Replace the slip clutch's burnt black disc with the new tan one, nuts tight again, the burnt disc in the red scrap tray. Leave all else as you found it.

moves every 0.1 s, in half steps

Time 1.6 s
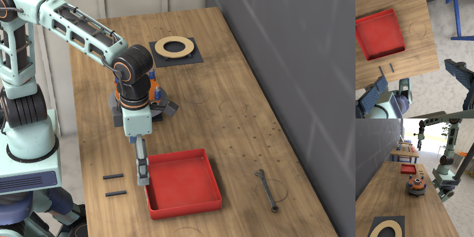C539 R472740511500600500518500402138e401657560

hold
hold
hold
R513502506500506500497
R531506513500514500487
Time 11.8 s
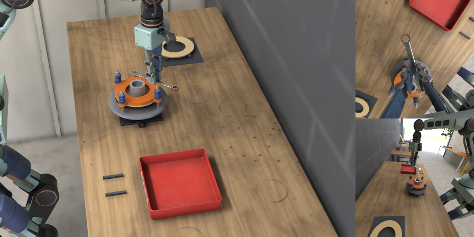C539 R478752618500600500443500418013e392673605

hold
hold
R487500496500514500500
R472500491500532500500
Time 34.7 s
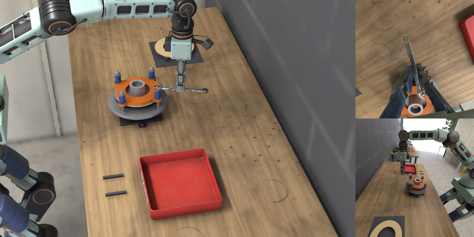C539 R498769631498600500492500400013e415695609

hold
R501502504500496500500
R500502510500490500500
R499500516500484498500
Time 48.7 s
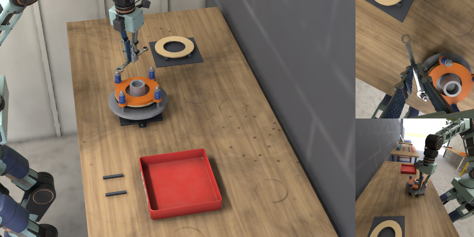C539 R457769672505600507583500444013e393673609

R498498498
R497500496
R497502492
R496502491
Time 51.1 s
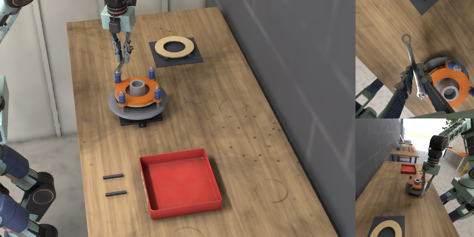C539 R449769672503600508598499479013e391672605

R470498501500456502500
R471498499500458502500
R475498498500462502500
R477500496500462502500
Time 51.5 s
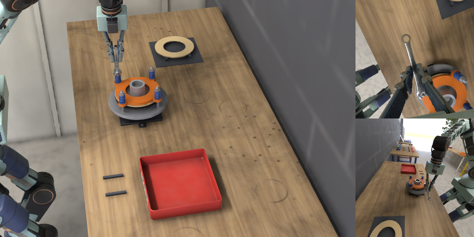C539 R443769672500600509599499511013e391673601

R477500494498462502500
R478500492500464500500
R478498492500464500500e504510477
R480498489500462500500e506512477
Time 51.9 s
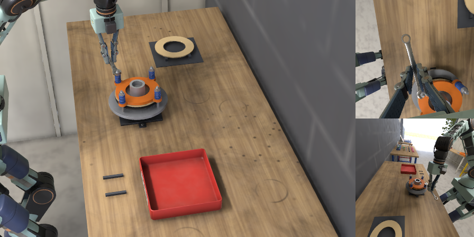C539 R438769671498600508592499539013e391674597

R482500489498464502500
R484500489498470502500
R488500490500476500500
R493500495500486500500
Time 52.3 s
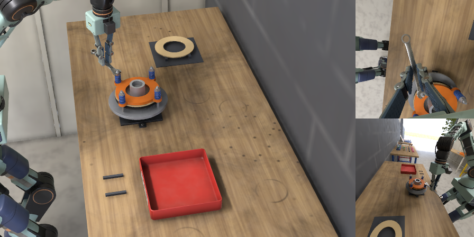C539 R435769668495600507580500559013e391676593

hold
hold
R497498505
R489498508
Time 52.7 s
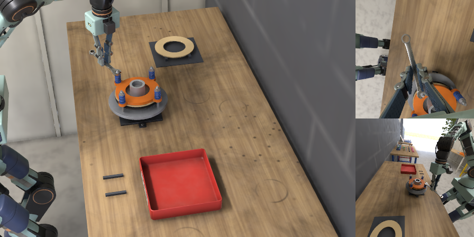C539 R434769668495600506579501561013e392676593

R482496515502502500500
R479490518
R485470509500502500500
R494456489
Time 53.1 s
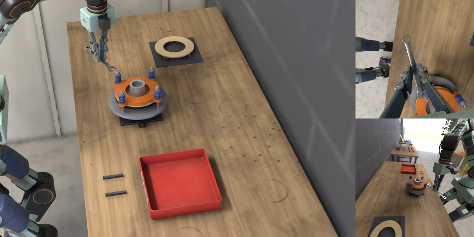C539 R430766671495600507580500560013e389673595

R504464444500506500500
R515484404500512500500
R520494385500514502500e456504433
R521498380500514502500e456510435
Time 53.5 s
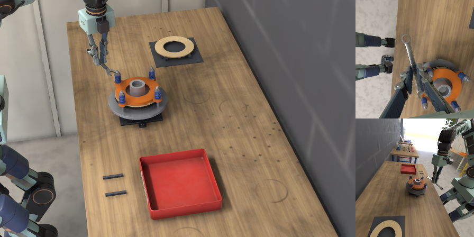C539 R433761653496600508584500554013e379672584

R520498383498512500500e456508445
R519496381498512500500e457508451
R521498380498514500500e459512454
R523498378498514500500e464514458
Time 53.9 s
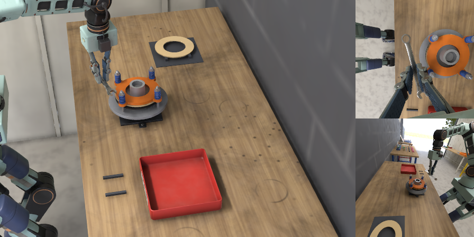C539 R437761627496600508589500545013e369675572

R522498382498512500500e467514461
R520498383498512500500e471516464
R522498382498514498500e476518468
R521498380498514498500
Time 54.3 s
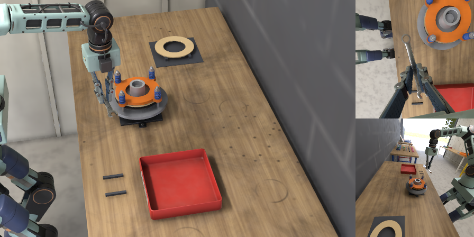C539 R441760601497600509593500536013e363679563

R521498380498514500500
R522498382498514500500
R522498382498512500500
R521500387498512500500e503528473
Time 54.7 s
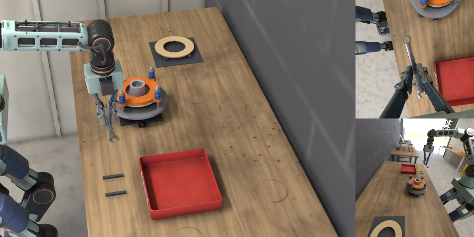C539 R446760574497600509597500526013e361683557

R518512397498512498500e507532472
R516532416498510498500
R511564449498506500500
R507596481
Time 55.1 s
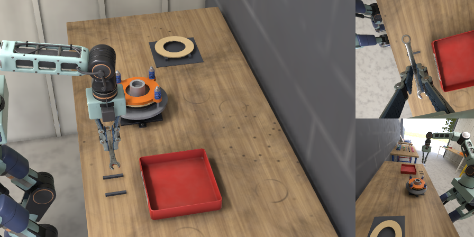C539 R449767555498600509598500519013e363691551

R502616498e509540472
R500612502e507542472
R501590504
R501562504
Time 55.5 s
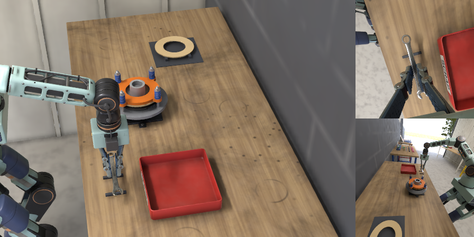C539 R449791555498600508598501519013e366700546

R498536502
R498520500
R500510500
R500502500
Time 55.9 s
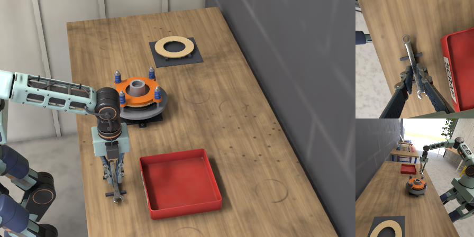C539 R449796555498600508598500519013e367702545

hold
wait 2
R500500500
R500504500
R500508500
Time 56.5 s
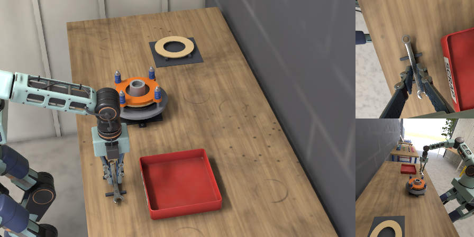C539 R449797555498600508598500519013e367702545

R500510500
R500510500
R500510500
R500500500
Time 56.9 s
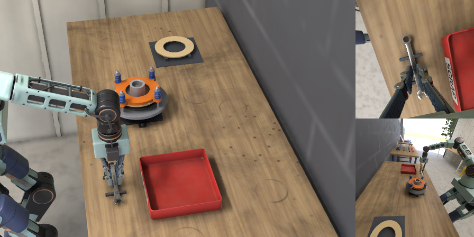C539 R449798555498600508598500519013e367702545

hold
hold
hold
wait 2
R500500500500500500515
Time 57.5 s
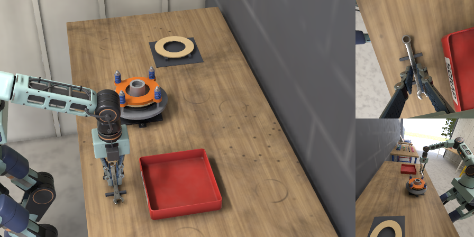C539 R449798555498600508598500519013e367702545

hold
hold
hold
hold
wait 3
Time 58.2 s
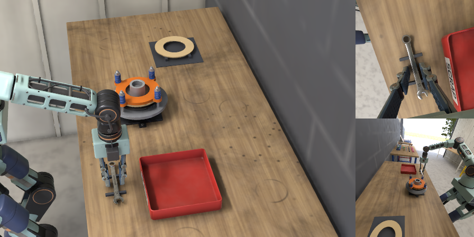C539 R449798555498600508598500519028e367702545

R500480500
R500454500
R500422498
R500400498e483464519
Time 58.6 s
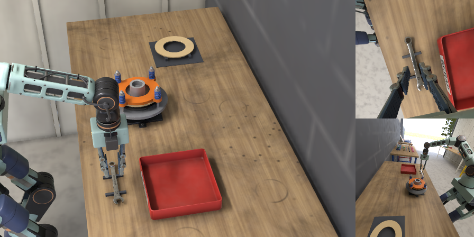C539 R449785555498600508598500519028e366697547

R502386500e483462521
R501390506500504500496e490462526
R506412523500522502500
R510440545499544504500
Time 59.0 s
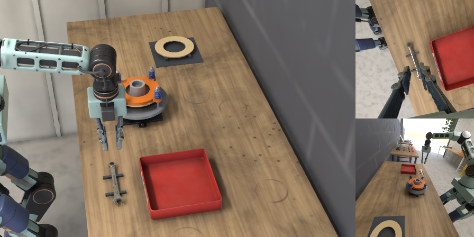C539 R450764558499600508600500507024e363689553

R519468572497568507500
R522490592497588509500
R523500597497594509500e531458560
R521500598497596507500e529464560
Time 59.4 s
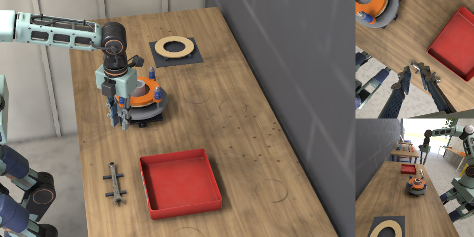C539 R455761578498600506583505445024e369679566

R522500600497596505500e530466564
R522500600497596505500e530470566
R523500597497596505500e532476565
R523500597499596504500
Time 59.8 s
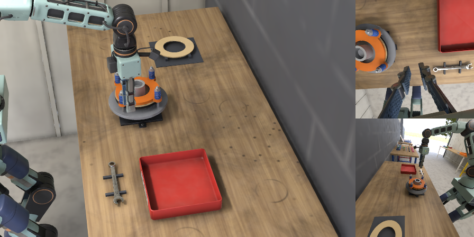C539 R460761600499600504526504403024e376672580

R524500599499598504500
R524500599497598505500
R523500597496596503500e534498557
R523500597498594502500e532502553
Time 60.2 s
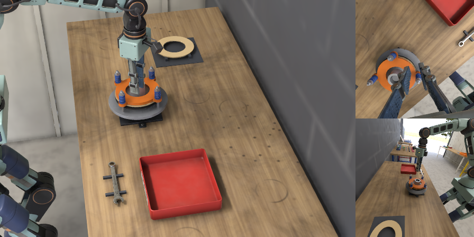C539 R465761622499600503454502411024e384670594

R521502598498596502500e534504555
R524500599496596501500e532506557
R524500599496598501500
R523502597498598500500
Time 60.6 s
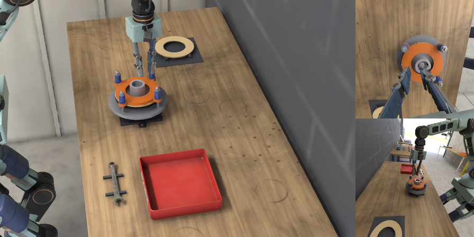C539 R470761644499600501406500465024e392672608

R521504594498598498500
R519508584498590498500
R511522553498554498500e524518530
R507536525e518514509
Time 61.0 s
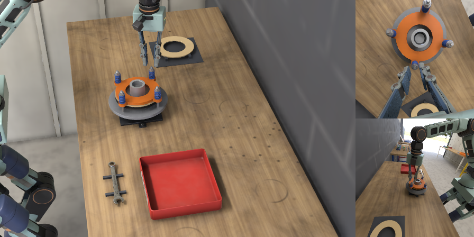C539 R474765659500600499401500516024e398676619

R503534506
R500524500502500500500
R500512500
R500504500502500500485
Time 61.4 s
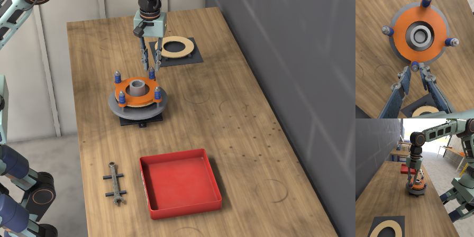C539 R474769659500600500401500517024e400677620

hold
hold
hold
hold
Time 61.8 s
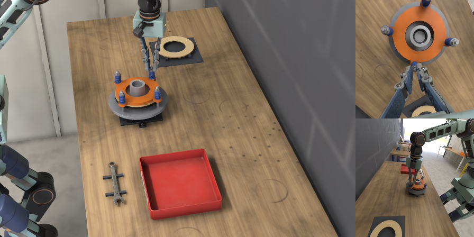C539 R474769659500600500401500516013e400677619

R500498500500500500495
R500498500500500500504
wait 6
R502496500
hold
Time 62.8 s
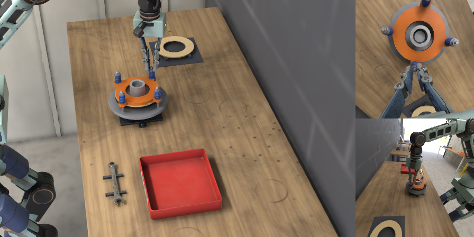C539 R474769659499600500401499516012e400677619

hold
R502496500500454498500
R502496500500406498500
R502496500500390500500e510510474
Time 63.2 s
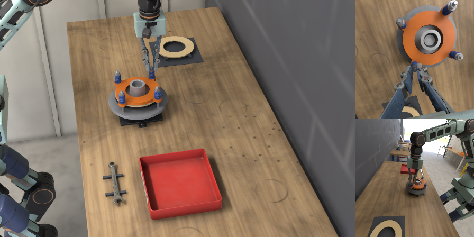C539 R474769659500600500404500472012e400678618

R502496500502388500500
R502496500502388500500
R502496500502388500500e511516472
R502496500502388500500
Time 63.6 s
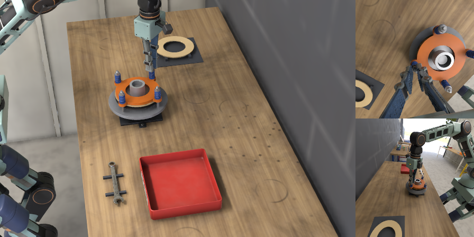C539 R474769659500600500458500409013e403681612

R500496500502390500500
R500496500502390498500e514518473
R500496500500390498500
R500496500500388500500
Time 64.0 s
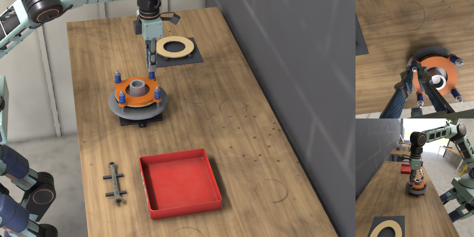C539 R474769659500600500540499408013e406684607

R500496500502390500500e516522475
R500496500502390500500
R500496500502388500500
R500496502500390500500e517526479
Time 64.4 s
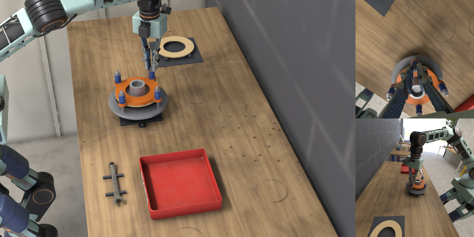C539 R474769659500600500595500468013e409689602

R502496502500390498500
R502496502502388500500
R502496500502388500500e513528479
R502496500502390498500
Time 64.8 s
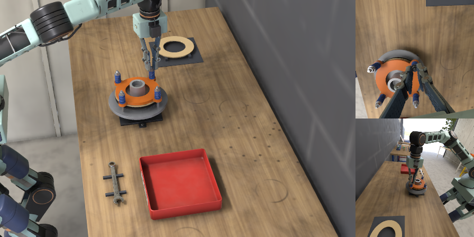C539 R474769659500600500587500550013e412695598

R502496502502390498500e513528483
R502496502502388498500
R502498502502398500510
R502498502500436500509
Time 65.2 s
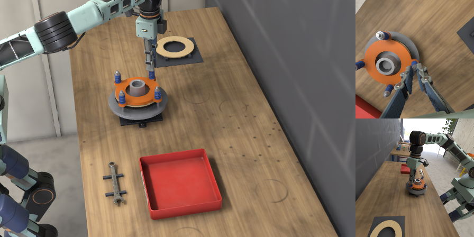C539 R474769659500600500527500596015e415701595

R500500502500478498500
hold
R498500498500508500500e501504496
R500500500500550502500e498496502
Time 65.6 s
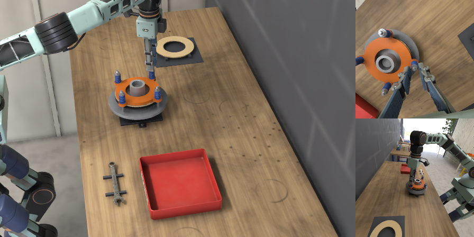C539 R474769659500600500530500595022e415701594

R500502500500594502500
R500500500500614500500
R500500500500618500500e486472515
R500500500500616500500
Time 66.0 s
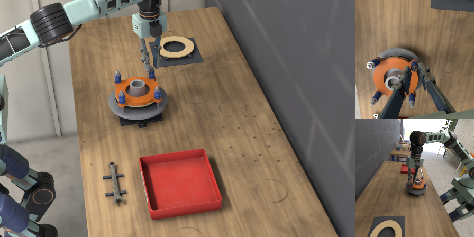C539 R474769659500600500592500540022e413696597

R500500500500616500500e487474517
R498498500500618502500
R500500500500618502500
R502500500498618500500e486476523
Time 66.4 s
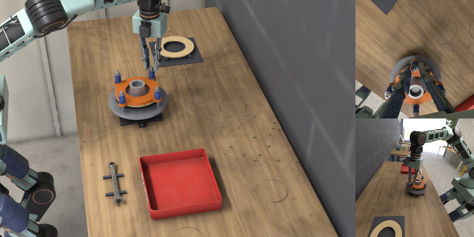C539 R474769659500600500589500454022e409689601

R500500500498618500500
R500500500500616500500
R500500500500616500500e485478521
R500500500500618500500
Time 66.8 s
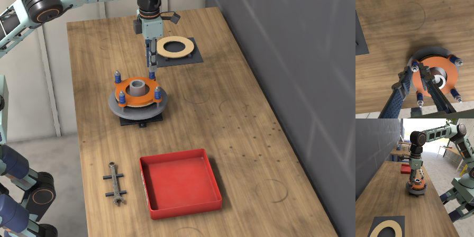C539 R474769659500600500520500402022e406684607

R500500500500616500500
R500500500500618500500e486484525
R500500500500616500500
R500500498500616500500
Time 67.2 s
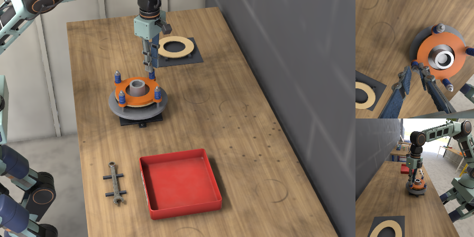C539 R474769659500600500436500423022e403680612

R498500500500616500500e490486524
R500500500500618500500
R502500498500618500500
R500500500498618500500
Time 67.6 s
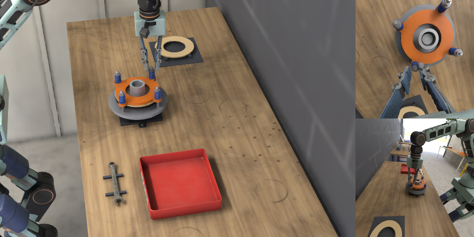C539 R474769659500600500400500503022e400677618

R500500500498616500500e494494521
R500500500500616500500
R500500498500608500500
R500500500500568500500
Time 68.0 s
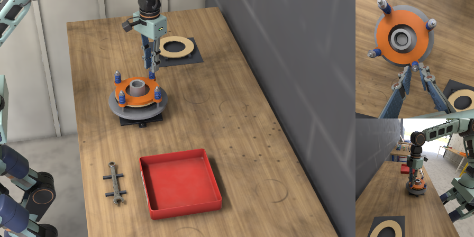C539 R474769659500600500433500574022e398676623

R500500502500522500487
R500500500
hold
hold
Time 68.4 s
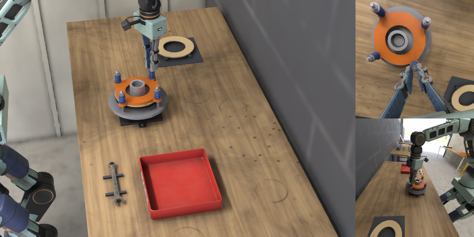C539 R474769660500600500436500577013e398676624

R502500498500492500500
R502500498500452500500
R500500498500406500495e508506478
R500500500500386500504
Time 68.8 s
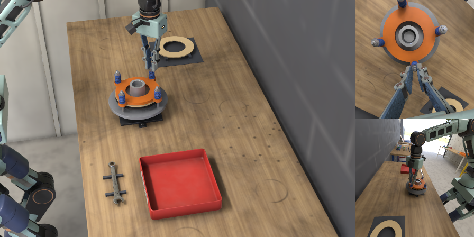C539 R474769660500600500408500539012e399676622

R502500498502382500500
R502498498502382500500e511510470
R502498500502382500500
R502498500500382500500
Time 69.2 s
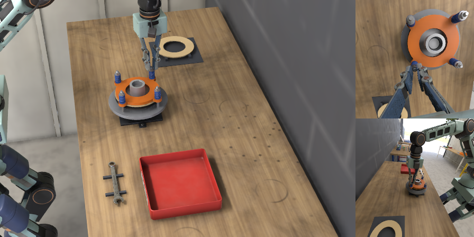C539 R474769660500600500412500452012e401678616

R502498500502382498500e511514472
R502498500502384500500
R502498500502382500500
R502498500500384500500e515518471
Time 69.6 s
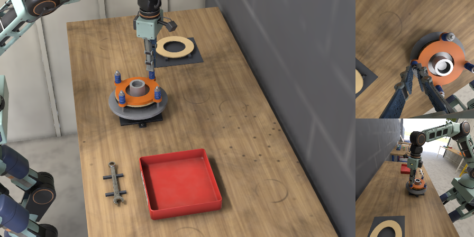C539 R474769659500600500481500402012e404682611

R502498500502382498500
R502498500502382500500
R502498502502382500500e516524475
R502498502500382500500
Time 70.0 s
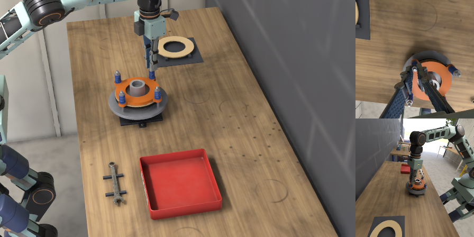C539 R474769659500600500565500424012e407686605

R502498502502382498500e516526475
R502498502502384498500
R502498502502382500500
R502498502502382500500e517530479
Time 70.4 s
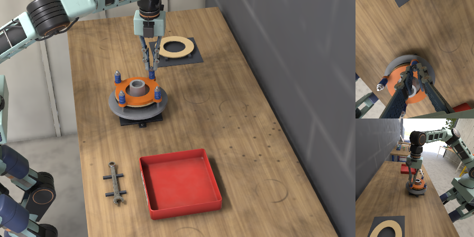C539 R474769659500600500600500503013e410691600

R502496502502382498500
R500496502502384498500e515530481
R500496502502384498500
R502498502502382500500
